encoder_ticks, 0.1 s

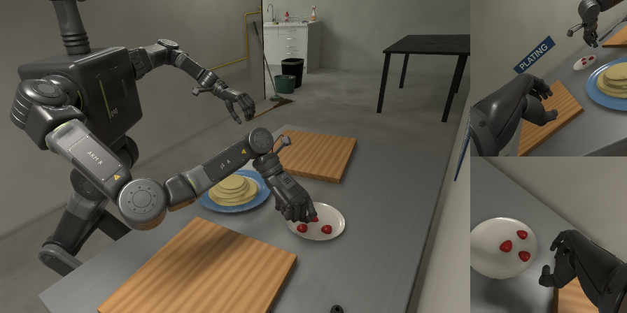R joints 52 22 -54 82 13 -93 77, 583 -186 66, 1 -1 -100, 79 -61 2, 22, tips 16 21 106, 17 73 108, 6 44 74, -10 40 66, -21 39 60. L joints 105 88 -126 129 30 -13 50, 411 257 176, 38 -25 -89, -75 49 -45, 32, tips 15 -23 124, 21 -70 125, 4 -71 125, -13 -71 122, -28 -72 110. Torso joints 325. Base. Camera 547 -786 579, -15 87 -47, 99 13 -8
2637,2297,1438,2977,2199,985,2923,22,16,21,106,17,73,108,6,44,74,-10,40,66,-21,39,60,3239,3051,613,3519,2386,1902,2613,32,15,-23,124,21,-70,125,4,-71,125,-13,-71,122,-28,-72,110,325,0,0,2048

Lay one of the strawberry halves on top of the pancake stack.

2657,2225,1439,2869,2169,981,2976,22,16,21,106,17,72,108,6,44,74,-10,40,65,-21,40,59,3244,3087,643,3470,2515,1863,2514,32,15,-23,124,21,-70,125,4,-71,125,-13,-71,122,-28,-72,110,324,0,0,2048
